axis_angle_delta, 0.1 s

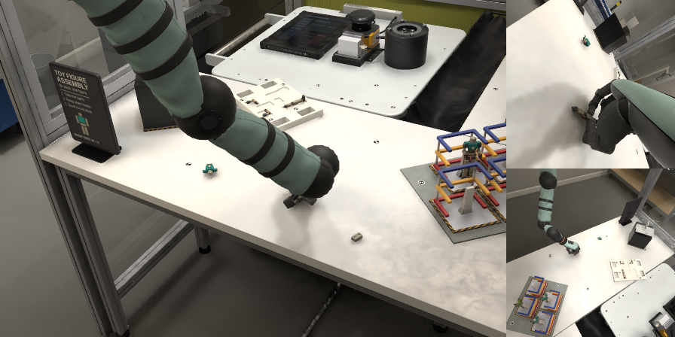R 404 -94 1, 34 -6 -94, 40 91 9, 0, tips 16 35 108, 22 55 109, 5 43 72, -11 40 64, -27 38 58. Base. Camera -482 -626 847, 65 49 -59, 55 -83 -8

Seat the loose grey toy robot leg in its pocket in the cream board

position: 0.0 0.0 0.7; gripper: 0.0; thumb: 0.1 0.6 -0.2; index: 0.0 -0.5 -0.3; middle: 0.0 0.0 -0.3; ring: 0.0 0.0 -0.3; little: 0.0 0.0 -0.2
base: 0.0 0.0 0.0
